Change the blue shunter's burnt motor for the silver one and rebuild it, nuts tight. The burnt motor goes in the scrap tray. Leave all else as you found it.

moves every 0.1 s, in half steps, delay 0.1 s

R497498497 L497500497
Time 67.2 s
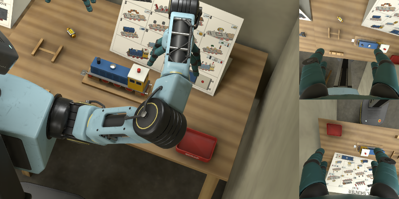C557 R530773457500600500402500522112t519434631i519566631m481566631r481434631e515731383 L452778517500600500598500478112t519566631i519434631m481434631r481566631e385739481

B501497495
B503490481
B506482464
B508474449
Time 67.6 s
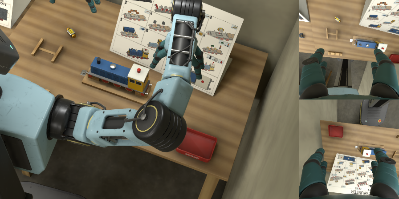C557 R533773453500600500403500526112t519434631i519566631m481566631r481434631e517731381 L458778516500600500597500474112t519566631i519434631m481434631r481566631e389739482

B509469440
R505502496 B509467437
B509469440
L490496497 B508474448
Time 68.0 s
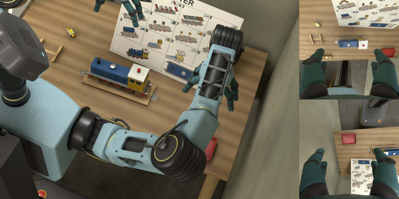C557 R557774430499600500410499543112t519434631i519566631m481566631r481434631e525731363 L493778505499600500590501457112t519566631i519434631m481434631r481566631e416739484

B506481462
B503490480
hold
hold
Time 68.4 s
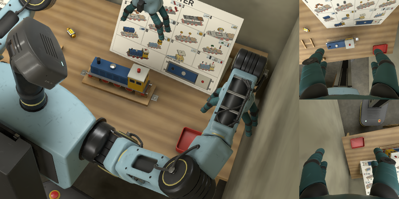C557 R565774416499600500414499551112t519434631i519566631m481566631r481434631e528731350 L509778496500600500586500449112t519566631i519434631m481434631r481566631e434738484

hold
hold
hold
hold
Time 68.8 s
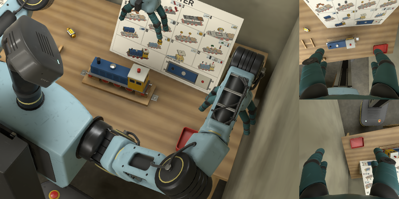C557 R565773416500600500414500551112t519434631i519566631m481566631r481434631e528731350 L509778497500600500586500449112t519566631i519434631m481434631r481566631e435739483

hold
hold
hold
hold
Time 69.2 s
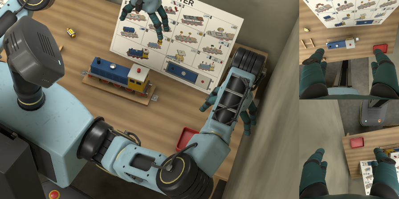C557 R564773416500600500414500551112t519434631i519566631m481566631r481434631e528731350 L508778497500600500586500449112t519566631i519434631m481434631r481566631e435739483

hold
hold
hold
hold
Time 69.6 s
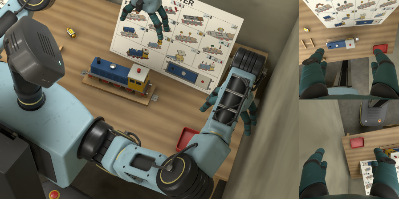C557 R565773416500600500414500551112t519434631i519566631m481566631r481434631e528731350 L509778497500600500586500449112t519566631i519434631m481434631r481566631e435739483

hold
hold
hold
hold
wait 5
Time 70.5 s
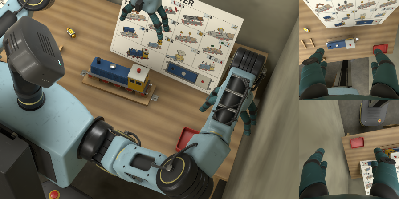C557 R565773416500600500414500551112t519434631i519566631m481566631r481434631e528731350 L509778497500600500586500449112t519566631i519434631m481434631r481566631e435739483

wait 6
L487506501500498500500t500493500i500507500m500507500r500493500
L474516505500494500500t500488500i500512500m500512500r500488500
L456528513500480500500t500488500i500512500m500512500r500488500
L440540517500462500500t500489500i500511500m500511500r500489500
L422554523500436500500t500489500i500511500m500511500r500489500
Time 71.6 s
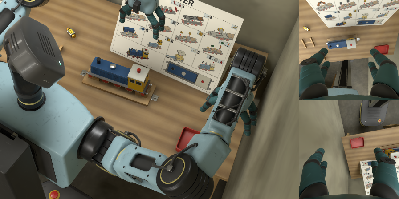C557 R565773416499600500414499551112t519434631i519566631m481566631r481434631e528731350 L505781498500600500589500454092t519554631i519445631m481445631r481555631e428736488

L408566526500414500500t500489495i500511497m500511497r500489497
L398574529500400500500t500490491i500511492m500511492r500489492e404474536
L397576528498394499500t500495499i500507500m500507500r500492500e408474526
L394576529498392499500t500485497i500524498m500524498r500476498
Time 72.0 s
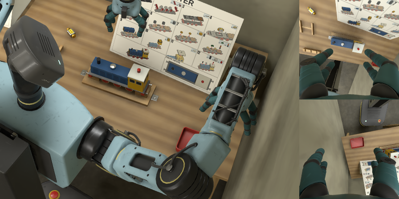C557 R565773416499600500414499551112t519434631i519566631m481566631r481434631e528731350 L491792503500600501600500500066t519540625i519458627m481458627r481542627e412732495

L394576529498390499500t500497499i500505499m500505499r500495499
L394576529499390502500t500489495i500518494m500518494r500482494e419496520
L394576529499392502500t500484493i500526488m500526488r500475488e419520533
L398574529499396502500t500506497i500491495m500491495r500509495e414540544
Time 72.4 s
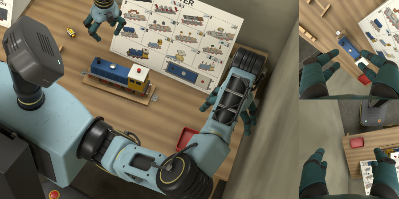C557 R565773416499600500414499551112t519434631i519566631m481566631r481434631e528731350 L474804507501600500582499558041t519530624i519474626m481474626r481526626e398731498

L405572527500404500500t500505499i500493500m500493500r500507500e415554546
L420560522500424500500t500508497i500485497m500485497r500515497e426554540
L436548516499448502500t500503496i500491495m500491495r500509495e441548531
L453534511499470502500t500507501i500490499m500490499r500510499e457540522
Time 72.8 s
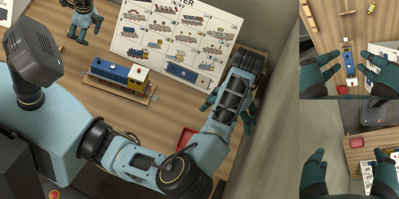C557 R565773416499600500414499551112t519434631i519566631m481566631r481434631e528731350 L460815512501600500544499590045t519532620i519471621m481471621r481530621e385739505

L465524508499484502500r500508502e468530515
L479514505
L489506502
hold
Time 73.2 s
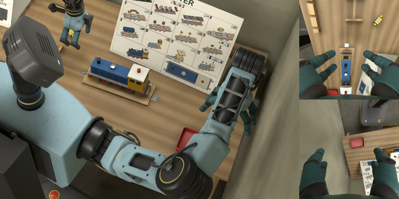C557 R565773416500600500414500551112t519434631i519566631m481566631r481434631e528731350 L454819513500600500535500594061t519539622i519462621m481462621r481538622e381743506

hold
hold
hold
hold
L496498499
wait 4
R498502499503496503500
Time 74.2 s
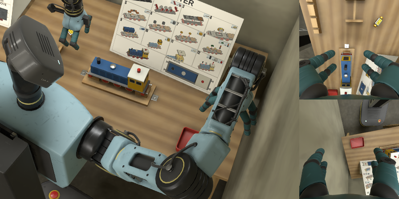C557 R565773416500600500414500551112t519434631i519566631m481566631r481434631e528731350 L454819513500600500535500594061t519539622i519462622m481462622r481539622e381743506

R498510499506488507500
R498518499511480511500e526538484
R499528504518470515500e538558480
R496538511524458520500e551578479
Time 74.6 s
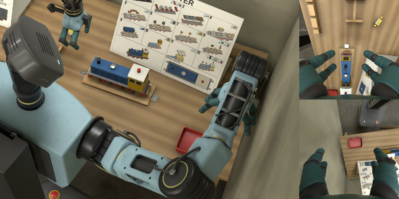C557 R564776416494600505410492543112t519434631i519566631m481566631r481434631e531736348 L454819513500600500535500594061t519539622i519462622m481462622r481539622e381743506

R491546522530444522500e562596485
R481552538534432522500e570612497
R470554555541420522500e576628515
R455554577546408520500e579634540
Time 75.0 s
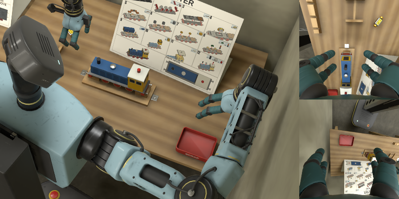C557 R563783421479596517403477513112t519434631i519566631m481566631r481434631e539748346 L454819513500600500535500594061t519539622i519462622m481462622r481539622e381743506

R441548597549398517500e581636566
R428546618549396513500e577632599
R420550638543406510500e570620628
R410560658529424509500e557596656 L496500500
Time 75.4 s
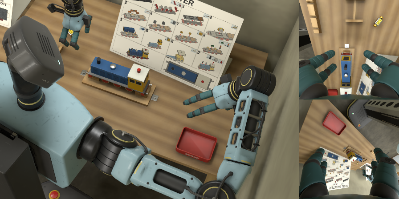C557 R552792439456587523419473447112t519434631i519566631m481566631r481434631e555775360 L454819513500600500535500594061t519539622i519462622m481462622r481539622e381742506

R398568673514440501500e541568675
R381568677502448490500e523540694
R369564670496454477500e504510693
R363556652494456466500e485484687
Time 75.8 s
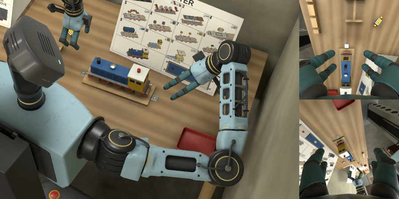C557 R537802464450586513439476425112t519434631i519566631m481566631r481434631e559784382 L454819513500600500535500594061t519539622i519462622m481462622r481539622e381743506

R367548631496460455500e468462674
R379542607498464450500e457450653
R397536587499468448500e449444630 Le502502501
R419528569503474449500e448446606
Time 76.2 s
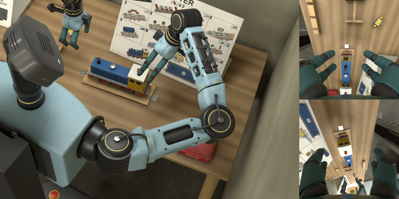C557 R514811486474596499456487411112t519434631i519566631m481566631r481434631e553778416 L454820513500600500535500594061t519539622i519462622m481462622r481539622e380743506

R440522554503478454500e451448582
R459516538505484461500e456454562
R473510524505490472500
R486504514505494483500
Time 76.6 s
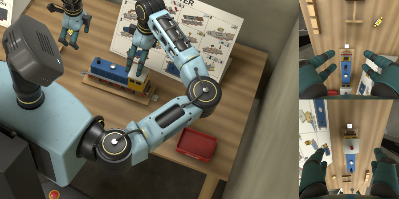C557 R507814494497600499465498407112t519434631i519566631m481566631r481434631e546770428 L453820513500600500535500594061t519539622i519462622m481462622r481539622e381743506

hold
hold
hold
hold
R499500497
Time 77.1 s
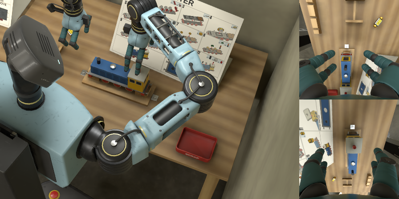C557 R506815495500600500466500406112t519434631i519566631m481566631r481434631e545769429 L454819513500600500535500594061t519539622i519462622m481462622r481539622e380743506

hold
R498500495
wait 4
Rt500512500i500488500m500488500r500512500
R501498496
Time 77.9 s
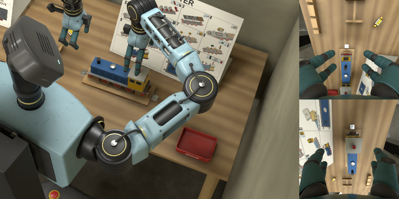C557 R506815494500600500466500406112t519434631i519566631m481566631r481434631e545769429 L454819513500600500535500594061t519539622i519462622m481462622r481539622e380743506

Rt500511500i500489500m500489500r500511500
Rt500510499i500490499m500490499r500510499
R499498497t500504501i500494501m500494501r500506501
Rt500517500i500475500m500475500r500525500
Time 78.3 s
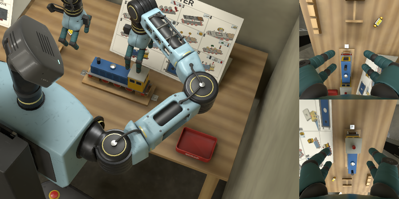C557 R506815494500600500466500406085t519450631i519551631m481551631r481449631e545769429 L454819513500600500535500594061t519539622i519462622m481462622r481539622e380743506

Rt500504500i500494500m500494500r500506500
Rt500517498i500475497m500475497r500525497
Rt500494499i500509499m500509499r500491499
hold
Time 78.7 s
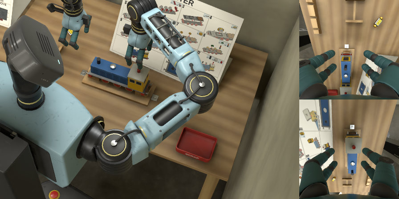C557 R506814494500600500466500406054t519463631i519533631m481533631r481467631e545769429 L454819513500600500535500594061t519539622i519462622m481462622r481539622e380743506

Rt500490500
hold
hold
hold
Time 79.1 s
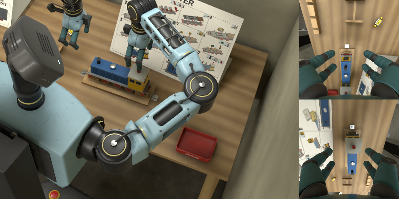C557 R506814494500600500466500406077t519453631i519547631m481547631r481453631e545769429 L454819513500600500535500594061t519539622i519462622m481462622r481539622e380743506

hold
R500510489
R501522481
R501546475500502500500
R502564473
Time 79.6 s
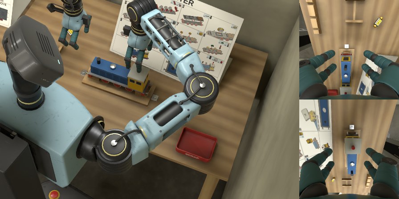C557 R506817493500600500466500406077t519453631i519547631m481547631r481453631e546771427 L454819513500600500535500594061t519539622i519462622m481462622r481539622e380743506

R502578479
R501584487
R498580493e500532500
R500572496e500522500
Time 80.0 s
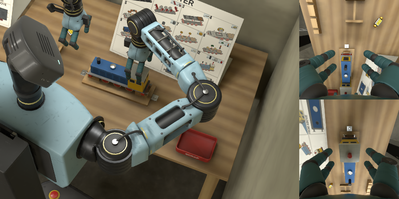C557 R506829490500600500465500406078t519453631i519547631m481547631r481453631e548777426 L454819513500600500535500594061t519539622i519462622m481462622r481539622e380743506

R500558496e500516500
R499542497500500500500e497518503
R499524497 Le502502501
hold
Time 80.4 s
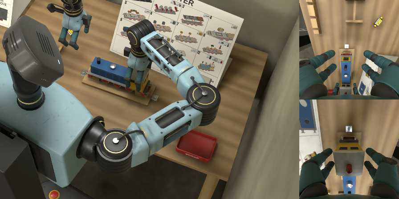C557 R506838490500600500465500406078t519453631i519547631m481547631r481453631e548779426 L454819513500600500535500594061t519539622i519462622m481462622r481539622e381742506

hold
hold
hold
hold
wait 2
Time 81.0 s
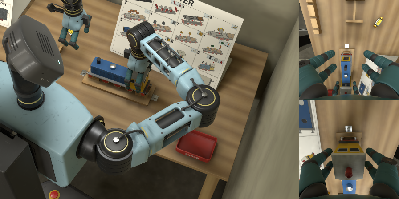C557 R506839490500600500465500406078t519453631i519547631m481547631r481453631e548780426 L454819513500600500535500594061t519539622i519462622m481462622r481539622e380743506

R500498500
hold
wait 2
Rt500504497i500496497m500496497r500504497 L512502492
Rt500512487i500488486m500488486r500512486 L526508484
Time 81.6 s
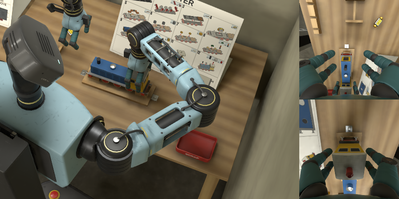C557 R506839490500600500465500406076t519454630i519546631m481546631r481454631e548780426 L454820513500600500535500594061t519539622i519462622m481462622r481539622e381743506

Rt500517482i500485484m500485484r500514484 L547516473
Rt500514485i500485484m500485484r500515484 L566522464
Rt500500501i500496500m500496500r500504500 L585526454
Rt500507502i500482499m500483499r500516500 L594530447501502498500
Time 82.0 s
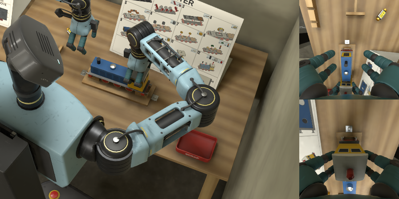C557 R506839490500600500465500406052t519467616i519535618m481535617r481466617e548780426 L463823509499600500534501594061t519539622i519462622m481462622r481539622e391743507

Rt500518497i500468491m500469492r500530492 L587528448
Rt500525491i500463483m500463484r500537483 L572524458
Rt500524490m500464483r500537481 L554518467
L539512477
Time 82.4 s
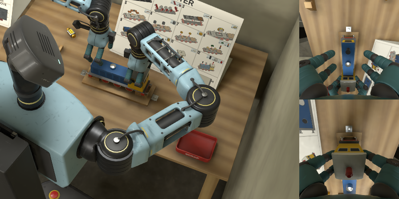C557 R506839490500600500465500406049t519467619i519533621m481532621r481467621e548780426 L475827502499600500535500594061t519539622i519462622m481462622r481539622e403744506

Ri500464482 L523506485
hold
hold
R499496497
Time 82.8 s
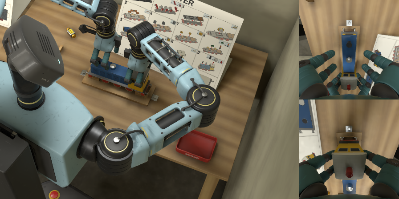C557 R506839490500600500465500406049t519468619i519533621m481532621r481467621e548780426 L479828500500600500535500594061t519539622i519462622m481462622r481539622e408745506

R499486497
R499472497
R499456497e499478504
R498448499e501472503
